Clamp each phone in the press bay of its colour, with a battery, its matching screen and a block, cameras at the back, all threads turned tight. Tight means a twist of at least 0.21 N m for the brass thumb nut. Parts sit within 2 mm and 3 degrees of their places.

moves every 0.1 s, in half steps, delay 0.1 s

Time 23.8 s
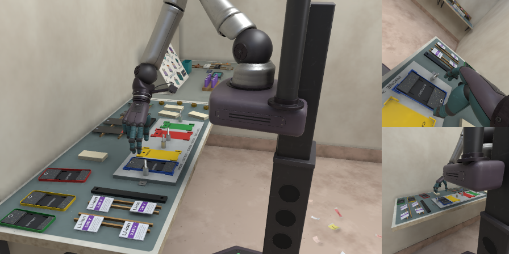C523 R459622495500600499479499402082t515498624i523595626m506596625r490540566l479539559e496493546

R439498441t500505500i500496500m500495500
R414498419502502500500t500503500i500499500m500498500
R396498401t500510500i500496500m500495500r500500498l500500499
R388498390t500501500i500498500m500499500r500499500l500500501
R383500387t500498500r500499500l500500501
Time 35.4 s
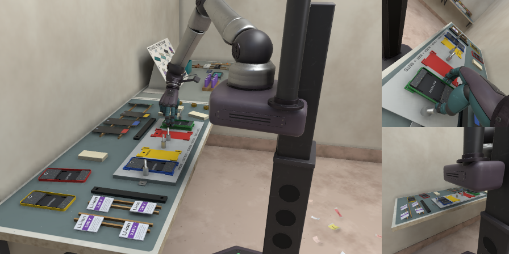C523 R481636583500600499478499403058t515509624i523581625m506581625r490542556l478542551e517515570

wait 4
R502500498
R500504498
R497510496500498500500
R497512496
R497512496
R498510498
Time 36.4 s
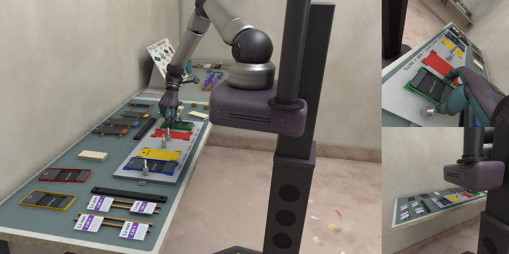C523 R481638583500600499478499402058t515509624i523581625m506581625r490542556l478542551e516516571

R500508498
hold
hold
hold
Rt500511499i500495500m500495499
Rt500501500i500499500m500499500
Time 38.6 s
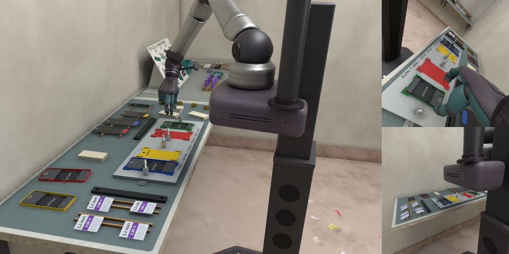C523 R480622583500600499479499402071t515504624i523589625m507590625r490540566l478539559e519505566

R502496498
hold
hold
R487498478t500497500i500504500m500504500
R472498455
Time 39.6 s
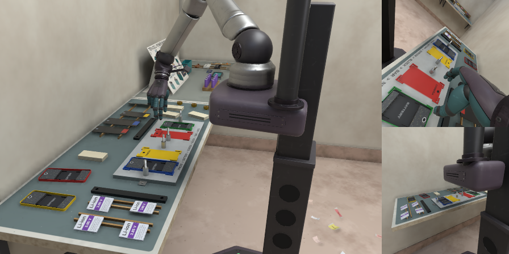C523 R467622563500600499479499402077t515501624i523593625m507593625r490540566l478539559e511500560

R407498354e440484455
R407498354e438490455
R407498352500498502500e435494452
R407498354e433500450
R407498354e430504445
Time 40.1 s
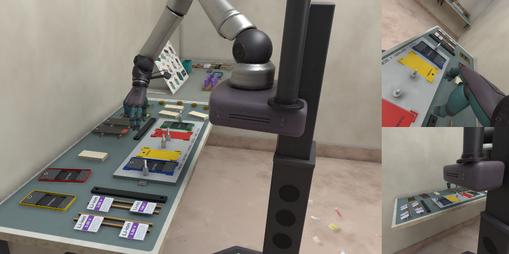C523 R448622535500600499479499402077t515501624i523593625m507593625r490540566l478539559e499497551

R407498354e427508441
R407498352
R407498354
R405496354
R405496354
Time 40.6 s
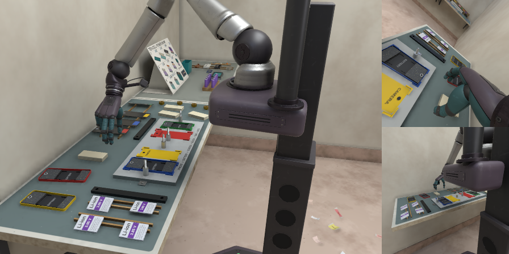C523 R430622506500600500479500402077t515501624i523593625m507593625r490540566l478539559e484500539

R407496354
R407498354e428530406
R407500354
R407502354
R407506354
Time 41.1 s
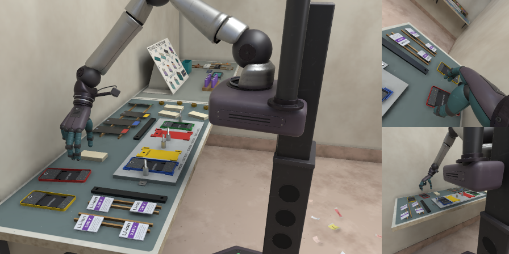C523 R411622477500600500479500402077t515501624i523593625m507593625r490540566l478539559e471505521

R408516357
R411530363
R428550384
R445562411
R469560447
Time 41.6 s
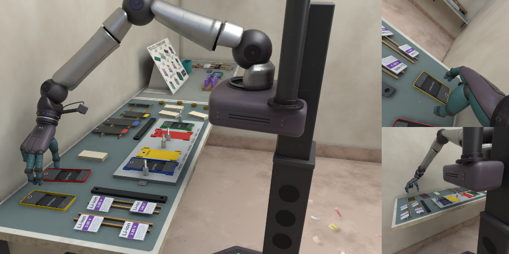C523 R394628452500600500480500402077t515501624i523593625m507593625r490540566l478539559e460520502

R485548475
R496528493
hold
R502504500
hold
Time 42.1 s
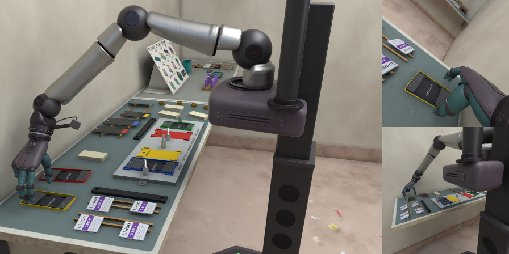C523 R392635449500600499479499402077t515501624i523593625m507593625r490540566l478539559e459527499

hold
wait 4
R503496505
hold
hold
R504498501
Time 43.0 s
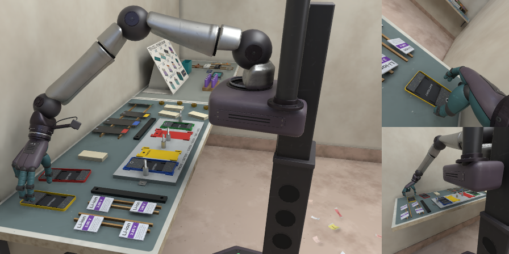C523 R392635449500600499479499402077t515501624i523593625m507593625r490540566l478539559e459526500

hold
hold
hold
R502498502
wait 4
R501518504
R499536506
R499546506
R499540504
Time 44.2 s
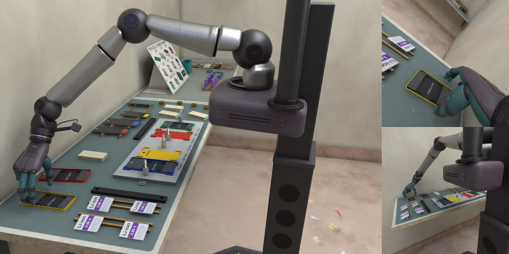C523 R392639450500600499479499402077t515501624i523593625m507593625r490540566l478539559e458530500

R500528502
R502518502
hold
hold
R502502502
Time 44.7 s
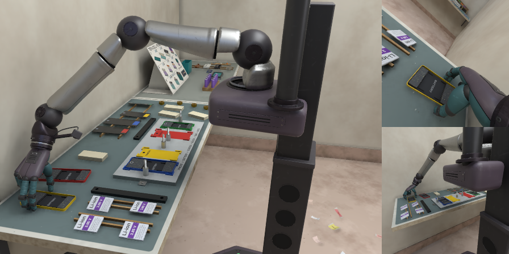C523 R392643450499600499479499402077t515501624i523593625m507593625r490540566l478539559e457534500

hold
Rt500499500m499501501
hold
Rt500506500i500494500m499495500
hold
Rt500507500i500494500m500495500
Rt500507500i500494500m500495500
Rt500507500i500494500m500495500
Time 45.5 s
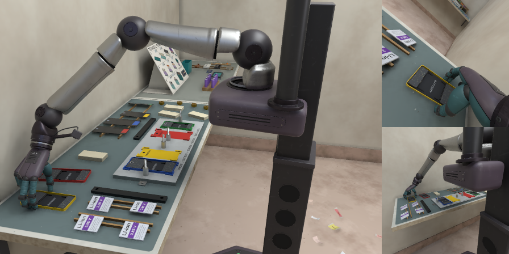C523 R391643450499600499479499402069t515504624i523586625m506589625r490540566l478539559e457534499

Rt500507500i500495500m500495500
Rt500502500i501500500m500495500
Rm500495500
hold
Rt500506500i499497500m500499500
Rt500513500i499494500m500496500r500500498l501500498
Rt501520500i499491500m500493500r500500497
Rt501521499i499491500m500491499r500500497l501500497
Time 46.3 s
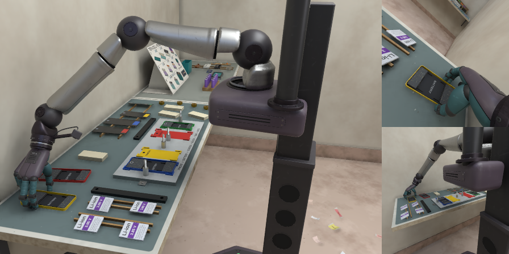C523 R391643450499600499479499402064t515506624i524585625m506585625r490540566l479539559e457534499

Ri499490500m500491499r500500497
Rr500500497l501501497
Rr500500497
hold
Rr500501497l500500498
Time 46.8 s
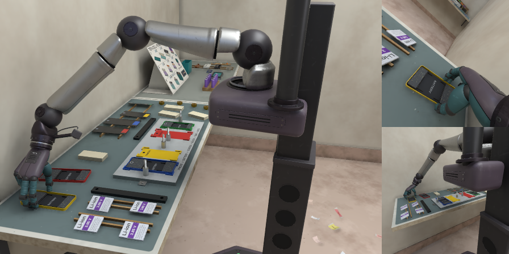C523 R391643450499600499479499402062t515507624i523584626m506584625r490540560l479540554e457534499

hold
hold
R504500501r500501498l500501499
R504494501e498496492
R504476501
R507450503i500490499r499501499l500501499
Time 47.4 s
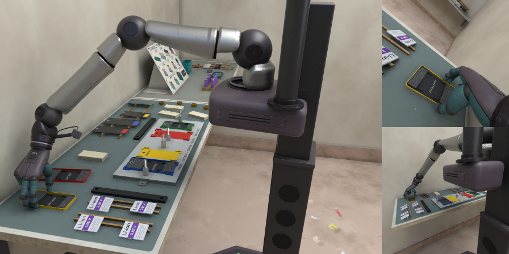C523 R392642450500600499479499402062t515507624i523584626m506584625r490542557l479541552e458533499

R517418515
R535398534
R565400558
R590416582
R610440598500500498500
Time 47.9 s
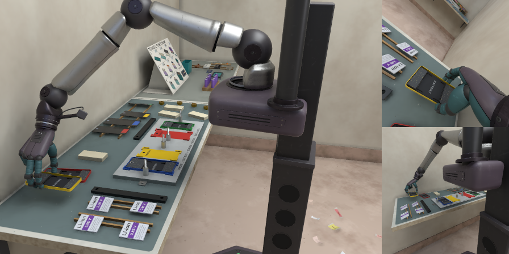C523 R399626457499600499479499402062t515507624i524584625m507584625r489542556l478542551e463514507

R622460608e563416591
R627476613e566432593
R629488615e570444592
R629494615e572454594
R629498615e576462591
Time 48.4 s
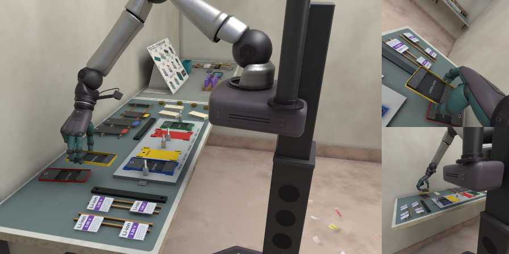C523 R423621479499600499479499402062t515507624i524584625m507584625r489542556l478542551e476500526

R627498615e579466586
R627500615e582470581
R627504613e583476577
R629510613e582484573
R627524611e578498572
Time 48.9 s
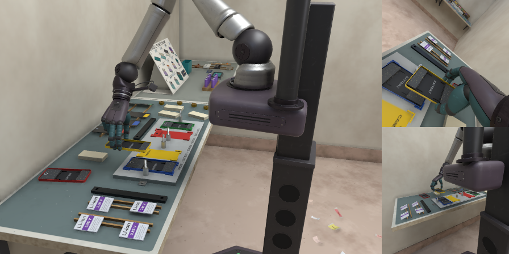C523 R447621501499600499479499402062t515507624i524584625m507584625r489542556l478542551e493494543

R619538604e572512571
R599558586e548534566
R574570563
R544564536
R522550518
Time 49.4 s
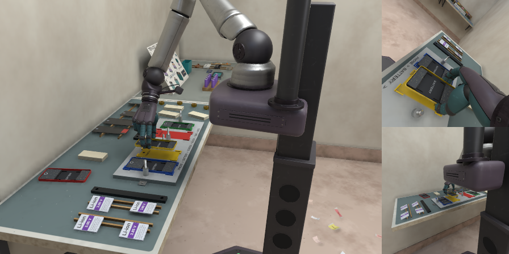C523 R465632518500600499479499402062t515507624i524584625m507584625r489542556l478542551e502500555

R509528506
hold
R502504500
Rt502520499r500501499
hold
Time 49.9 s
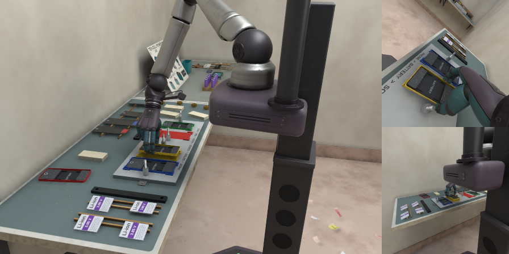C523 R466635518500600499479499402062t515507624i524584625m507584625r490543556l478542551e502503557

hold
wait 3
R500500498500502500500
hold
hold
R502498498
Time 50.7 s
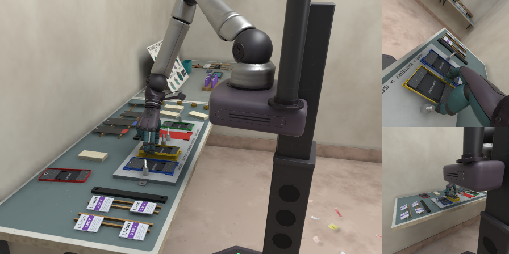C523 R466636518500600499479499402062t516507625i524584625m507584625r490543556l478542551e501503557

R502498498
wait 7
R502502498
R501506496
R501510494
R500510492
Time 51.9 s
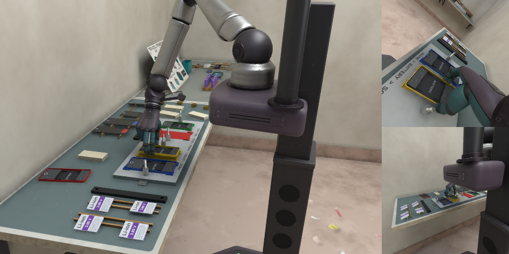C523 R466636518500600499479499402062t516507625i524584625m507584625r490543556l478542551e501504558

R501512494
R501514496
R502512498
R502508500
R502504500
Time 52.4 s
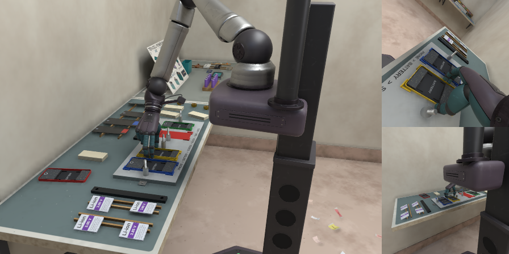C523 R466639517500600499479499402062t516507625i524584625m507584625r490543556l478542551e500506558

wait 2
Rt501517499i499492500m499493499
Rt500507500i500497500m500497500
Rt500499500i500501500m500501500
Rt500497500i500503500m500503500
Rt500496500i500504500m500505500
Rt500495500i500506500m500507500r500498504l500499503
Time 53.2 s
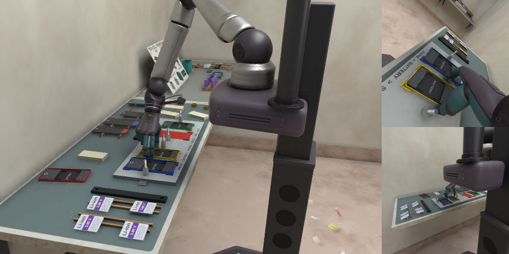C523 R466639517500600499479499402068t516504625i524587625m506587625r490543556l478542551e500507558

Rm500507500r500499503
Rt499497500r500498507l501498506
Rt499499500m500504500l500499503
R502484498t500501500i500499500m500501500r500499506l501499505
R502462498t500507500i499497500m500497500r500500502l501500502
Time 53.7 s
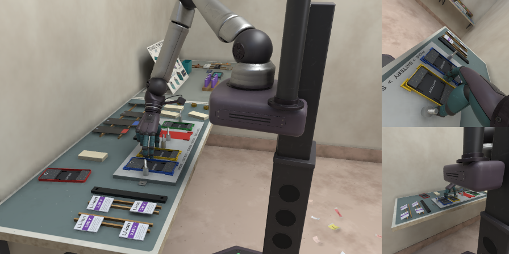C523 R466639517500600499479499402077t515500625i524591625m506592625r490540564l478539557e500507558

R502430498t500513500i499494500m500493500r500501498l501500499
R502408500t500500499i500501500m500500501r500500501l500500501
R502412500t500496500m500503500e529422461
R502432500r500500502e522440467
R502458500m500501500e512464477
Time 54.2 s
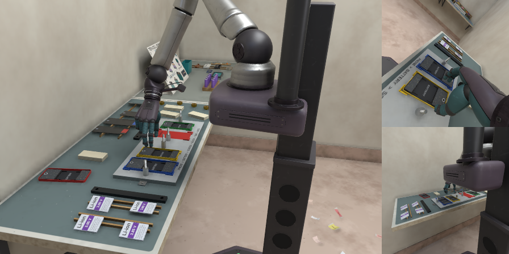C523 R466624517500600499479499402073t515503625i524591625m506591625r490540566l478539559e505494553

Re506482489
hold
hold
hold
R484500491t500496500i500504500m500504500
R462500481
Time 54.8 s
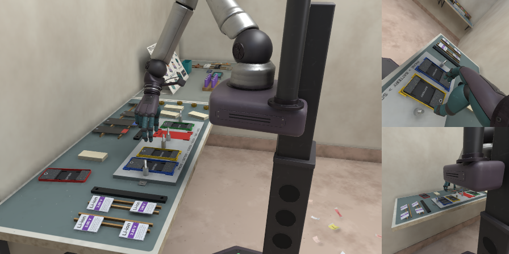C523 R466622517500600499479499402074t515502625i524591625m506592625r490541566l478539559e506491551

R426500466500498500500
R397498454500496500500
R376498443500492502500
R365498436500490502500
R358498435500490502500e407536435
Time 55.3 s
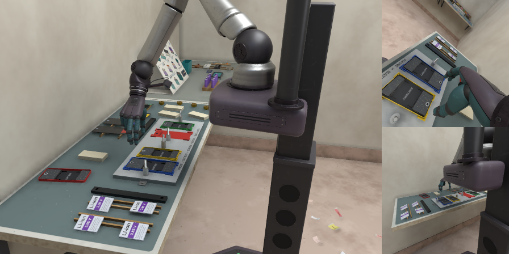C523 R449622510500600499481499402082t515498625i524595625m506595625r490541566l478539559e493496545

R356498433500490502500
R356498433500490500500
R356500433500488500500
R356504435500488502500
R356510435500490502500
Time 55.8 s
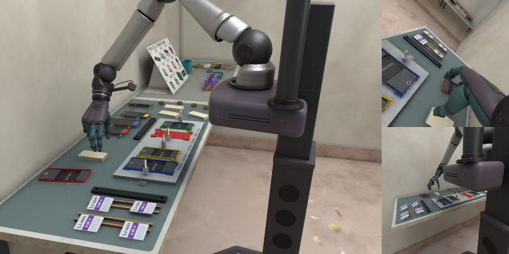C523 R423622498500600499488499401082t515498625i524595625m506595625r490541566l478539559e479503534

R361522436500492502500
R367536439500492502500
R392552450
R423562465
R457556480
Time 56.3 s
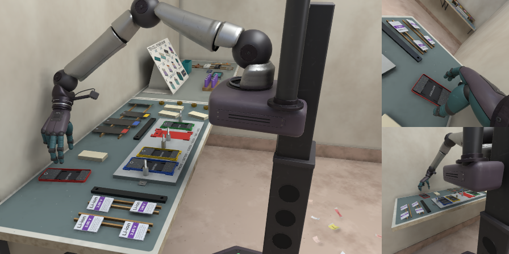C523 R394629485500600499494499400082t515498625i524595625m506595625r490541566l478539559e462527518

R480542492
hold
hold
R500502502
hold
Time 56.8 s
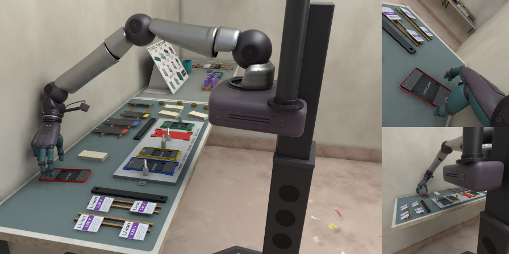C523 R390635483500600500494500400082t515498625i524595625m506595625r490541566l478539559e461533516

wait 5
R504498501
hold
R505496503
hold
hold
R502498502
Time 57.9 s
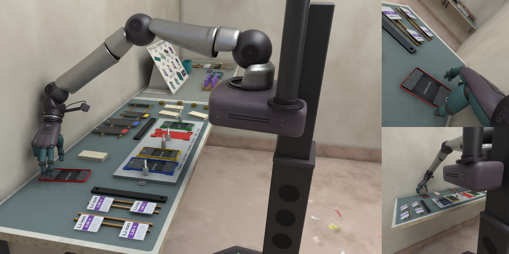C523 R390635483500600500494499400082t515498625i524595625m506595625r490541566l478539559e461533516

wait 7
R502518502
R503534504
R503544504500500498500
R502538502
R502526502
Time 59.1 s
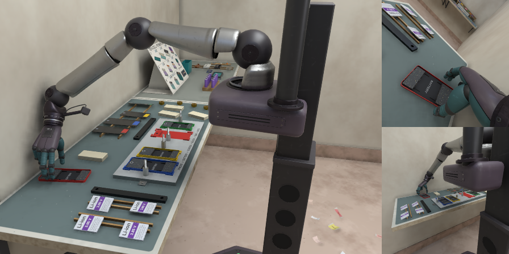C523 R390640484500600499494499400082t515498625i524595625m506595625r490541566l478539559e460538516

hold
R502506502
hold
hold
hold
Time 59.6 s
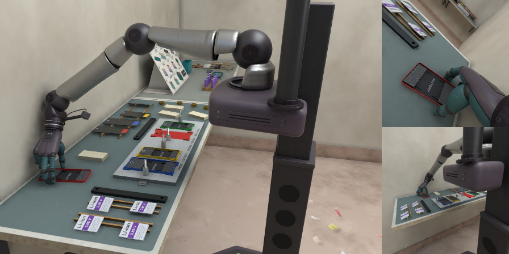C523 R390643484500600499494499400082t515498625i524595625m507595625r490541566l478539559e460540516

Rt500504500i500495500m500495500
hold
Rt500504500i500495500
Rt500505500i500495500m500495500
Rt500505500i500495500m500495500
R504502501t500505500i500495500m500495500
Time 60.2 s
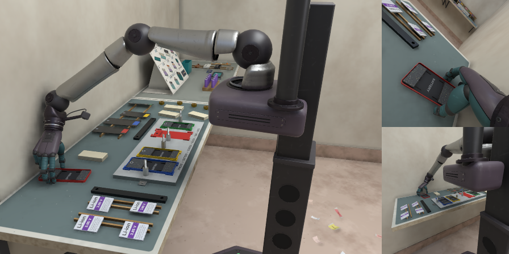C523 R390643484500600499494499400074t515501624i524588625m507592625r490541566l478539559e460540515

Rt500506500i500495500m500495500
Rt500501500i499500500m500495500
Ri500501500m500495500
Rm500495500
Rm500495500
hold
Rt500503500m500500501
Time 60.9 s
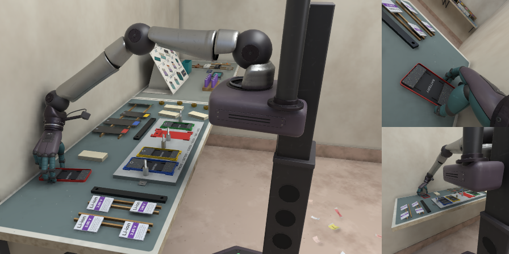C523 R390643484500600499494499400070t515502624i524587625m507586625r490541566l478539559e460540515

Rt500509500i500496500m500497500r500500499l501500499
Rt501516500i499493500m500494500r500500497l501500497
Rt501520500i499491500m499490499
Rt501519500r500500497l501500497
Rt501519500i500490500m500489499r500500497
Rl500500498
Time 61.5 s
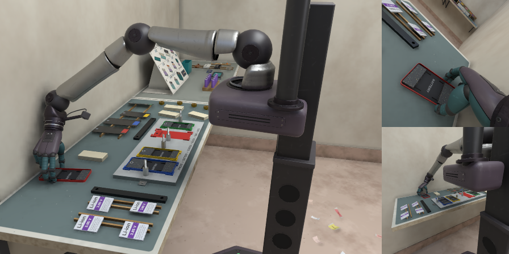C523 R390643484500600499494499400066t515504624i524586625m506586625r490540562l479539556e460540516

Rt501519499m500490499r500500497l500500498
hold
Rt501520499r500501497l500501498
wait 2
R504498501r500501498l500501499
R504486501
R504462501
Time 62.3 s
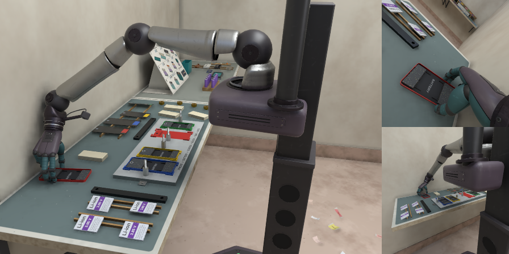C523 R390643484500600499494499400066t515504624i524585626m507585625r490542557l478541552e460540516

R507430505r499501499l500501499
R515398513500502502500
R537388533e531384531
R565394560500504500500e546374546
R592414583500506498500
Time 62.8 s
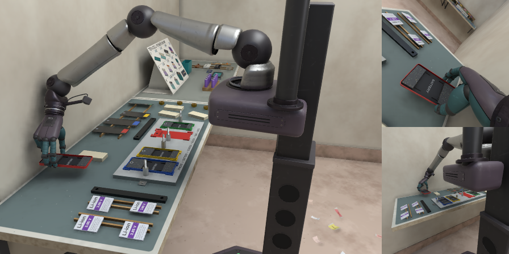C523 R394626488500600500493500400066t515504624i524585626m507585625r489543556l478542551e464522520

R612438600500506498500
R622460610500508498500
R627476613
R629488615500508500500
R629494615500508500500
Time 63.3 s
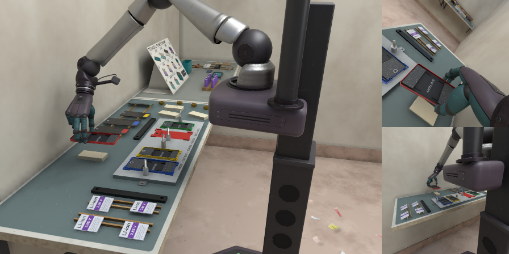C523 R417618509500600500489500401066t515504624i524585626m507585625r489543556l478542551e479504535

R630496617500508498500
R630498617500508498500e581466559
R629498615500506498500e580470553
R629498615500506500500e579474549
R629498615500506500500
